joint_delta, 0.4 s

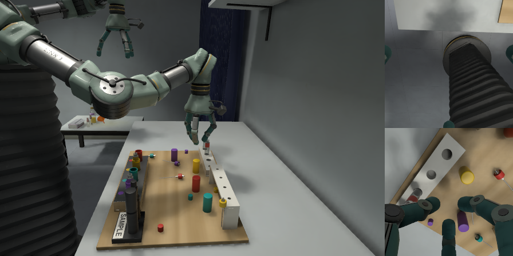R joints 46 42 -21 73 101 -140 -100, 534 -462 114, 0 0 -100, -93 38 0, 26, tips 0 -21 147, 18 11 147, -19 11 147. L joints 106 10 -85 92 -114 119 -46, 453 -25 360, 0 0 -100, 0 -100 0, 142, tips 0 82 147, 71 -41 147, -71 -41 147. Torso joints 481. Base. Camera 76 -1011 400, 58 74 -33, 79 -61 4

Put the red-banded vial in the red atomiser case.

R600408494309345582359499t500500500i500500500m501500500 L500499501501500501502500 B500500500
